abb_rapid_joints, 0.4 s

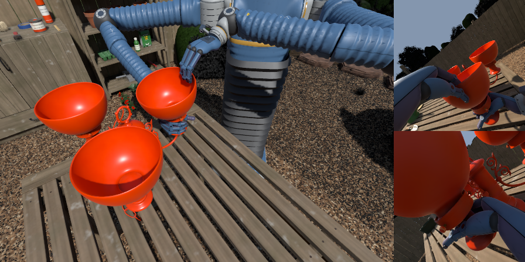R joints 92 81 -124 130 114 36 47, 585 -282 157, 41 91 -1, 91 -41 0, 26, tips 14 6 145, 23 50 141, 6 43 138, -10 55 137. L joints 98 10 -86 125 31 -82 94, 511 -278 306, 33 -35 -88, -79 40 -46, 0, tips 14 -37 143, 23 -50 143, 5 -50 142, -11 -59 139. Torso joints 321. Camera 1110 -133 651, -70 -14 -70, -17 99 -3
T_ROB_R: MoveAbsJ [92.1,81.3,-123.7,130.3,113.9,36.0,47.1], vmax, fine, tool0;
T_ROB_R: g_MoveTo 25.9;
T_ROB_R: Set_thumb [14.2,5.5,144.9];
T_ROB_R: Set_index [22.6,50.1,140.5];
T_ROB_R: Set_middle [5.7,42.7,138.2];
T_ROB_R: Set_ring [-10.0,55.4,137.3];
T_ROB_L: MoveAbsJ [97.6,10.0,-86.4,125.4,31.0,-81.6,94.3], vmax, fine, tool0;
T_ROB_L: g_MoveTo 0.0;
T_ROB_L: Set_thumb [14.4,-37.2,143.1];
T_ROB_L: Set_index [23.0,-50.0,142.9];
T_ROB_L: Set_middle [5.0,-50.0,142.2];
T_ROB_L: Set_ring [-10.6,-58.6,138.6];
Set_torso [320.6];

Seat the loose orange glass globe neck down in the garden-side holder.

T_ROB_R: MoveAbsJ [92.1,81.2,-123.9,130.2,113.2,36.7,47.7], vmax, fine, tool0;
T_ROB_R: g_MoveTo 10.7;
T_ROB_R: Set_thumb [13.0,19.5,145.9];
T_ROB_R: Set_index [20.2,36.0,135.5];
T_ROB_R: Set_middle [5.7,42.6,138.1];
T_ROB_R: Set_ring [-10.4,52.2,135.9];
T_ROB_L: MoveAbsJ [98.7,4.2,-86.9,123.6,30.0,-94.3,100.5], vmax, fine, tool0;
T_ROB_L: Set_thumb [21.3,-82.3,130.2];
T_ROB_L: Set_index [16.8,-21.5,126.0];
T_ROB_L: Set_middle [5.0,-34.7,133.3];
T_ROB_L: Set_ring [-10.6,-48.8,133.7];
Set_torso [318.0];
